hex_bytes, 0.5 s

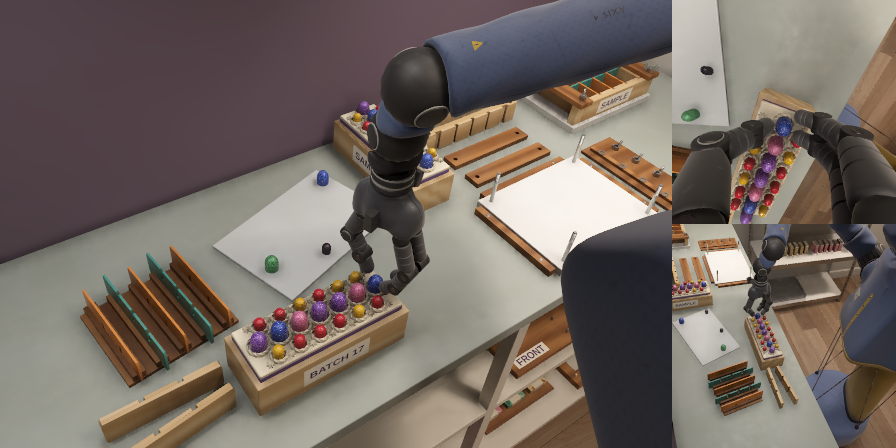R 100 739 667, 0 100 0, 78 0 -63, 24, tips 0 -24 176, 15 22 178, -15 23 178. Camera 866, 3 69 72, 100 -4 0

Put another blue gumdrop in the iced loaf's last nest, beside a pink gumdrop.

7BB7D3422800800800ACF8007BF800800842800800840800
